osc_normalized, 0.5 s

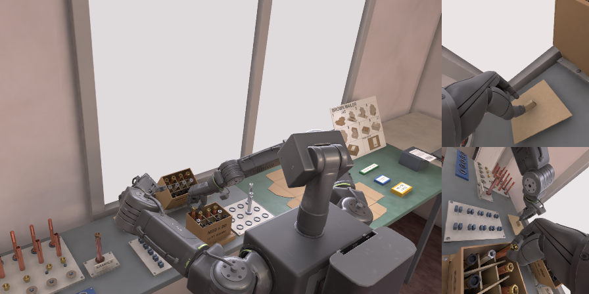R 536 -20 125, 9 8 -99, 70 71 12, 2, tips 13 29 104, 14 50 105, 6 38 52, -8 35 47, -18 35 43. L 724 125 64, 10 0 -100, -99 -10 -10, 9, tips 13 -24 105, 13 -54 106, 6 -36 63, -8 -34 56, -18 -33 50. Base. Camera -349 621 952, 68 -57 -46, -61 -79 8

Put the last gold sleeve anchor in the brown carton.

[-0.006, -0.007, -0.142, 0.018, -0.013, -0.001, 1.00, -0.007, -0.048, 0.011, -0.007, 0.052, 0.015, 0.000, 0.000, 0.000, 0.001, 0.008, -0.001, 0.000, 0.000, 0.000, 0.000, 0.000, 0.000, 0.000, 0.000, 0.000, 0.79, 0.000, 0.000, 0.000, 0.000, 0.000, 0.000, 0.000, 0.000, 0.000, 0.000, 0.000, 0.000, 0.000, 0.000, 0.000, 0.000, 0.000, 0.000]
